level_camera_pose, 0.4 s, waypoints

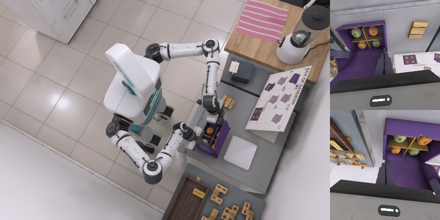R 137 1417 182, 65 67 -36, 49 -2 87, 2. L 208 1376 337, 36 92 -17, 41 1 91, 2. Base. Camera 2388, -9 95 29, 100 9 0
R534854295565567464549498587002 L552844334536592483541501591002 B500500500

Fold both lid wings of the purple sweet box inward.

R532857297573554459550498586000 L548847336549584476539503592000
